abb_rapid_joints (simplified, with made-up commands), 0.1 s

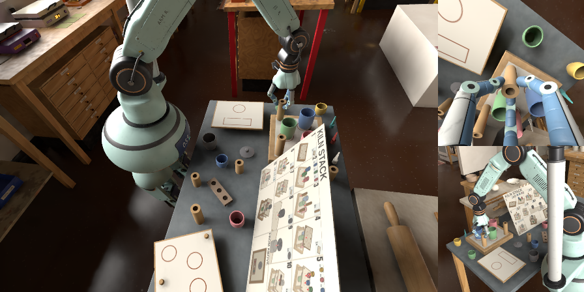R joints -20 34 104 -3 37 22, 460 171 123, -1 0 -100, 100 -1 -1, 24, tips 0 -20 146, 17 10 146, -17 10 146. Torso joints 312. Base. Camera 386 -554 705, -18 62 -76, 98 18 -9
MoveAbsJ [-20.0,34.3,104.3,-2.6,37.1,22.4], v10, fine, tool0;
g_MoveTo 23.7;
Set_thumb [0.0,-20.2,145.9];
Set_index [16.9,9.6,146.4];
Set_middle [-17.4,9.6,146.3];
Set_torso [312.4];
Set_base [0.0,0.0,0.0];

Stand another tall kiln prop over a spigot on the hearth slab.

MoveAbsJ [-20.0,34.8,104.4,-2.7,36.5,22.5], v40, fine, tool0;
g_MoveTo 8.7;
Set_thumb [0.0,-12.8,142.7];
Set_index [6.0,4.3,141.4];
Set_middle [-6.2,3.4,140.8];
Set_base [-0.2,0.0,0.0];
